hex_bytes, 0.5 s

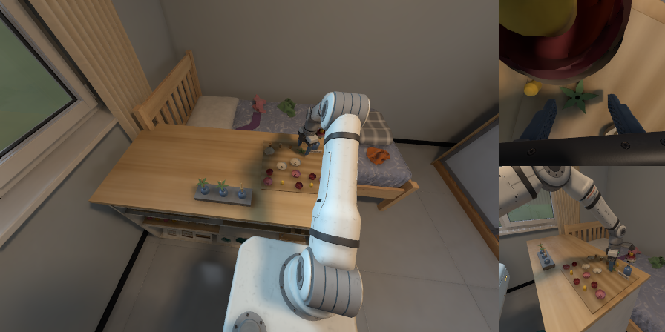R 308 713 676, 0 100 -1, 37 -1 -93, 67. Base. Camera 757, 0 79 61, 100 0 0

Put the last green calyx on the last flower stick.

8107FB80C8197F982663C800800800
